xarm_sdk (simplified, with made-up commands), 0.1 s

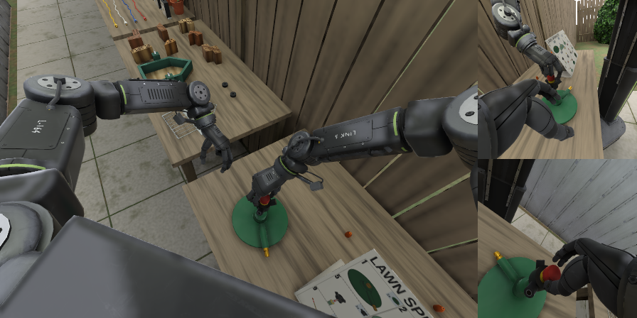R 381 41 190, 0 2 -100, -66 75 1, 36, tips 13 15 104, 20 63 105, 5 63 105, -8 34 55, -18 33 50. L 420 209 225, -51 4 -86, 8 100 0, 53, tips 13 -6 105, 20 -72 105, 5 -72 105, -8 -34 55, -18 -33 50. Base. Camera 122 25 769, 52 18 -83, 33 -94 0
right.set_servo_cartesian([381.4, 41.2, 190.1, 179.3, 0.7, -138.4])
right.set_gripper_position(375)
right.move_thumb(13.0, 15.0, 104.3)
right.move_index(19.9, 63.4, 105.1)
right.move_middle(4.9, 62.9, 104.6)
right.move_ring(-8.0, 33.7, 55.2)
right.move_little(-17.9, 32.7, 50.0)
left.set_servo_cartesian([419.8, 209.5, 224.6, -180.0, -30.9, 175.6])
left.set_gripper_position(562)
left.move_thumb(13.2, -6.2, 104.8)
left.move_index(19.6, -72.2, 105.4)
left.move_middle(5.4, -71.9, 105.5)
left.move_ring(-8.3, -34.2, 55.3)
left.move_little(-18.0, -33.0, 49.9)
base.move(0.0, 0.0, 0.0)

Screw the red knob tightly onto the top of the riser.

right.set_servo_cartesian([383.5, 36.9, 189.4, 180.0, 0.0, -105.9])
right.set_gripper_position(341)
right.move_thumb(12.7, 15.6, 104.3)
right.move_index(19.9, 59.4, 105.1)
right.move_middle(4.9, 58.9, 104.6)
right.move_ring(-8.1, 34.2, 55.5)
right.move_little(-17.9, 32.4, 49.6)
left.set_servo_cartesian([419.8, 209.4, 224.6, -179.9, -31.0, 175.6])
left.set_gripper_position(563)
left.move_thumb(13.8, -6.1, 104.8)
left.move_index(19.6, -73.2, 105.4)
left.move_ring(-8.4, -34.2, 55.5)
left.move_little(-17.4, -33.2, 49.9)
base.move(0.0, -0.1, 0.0)
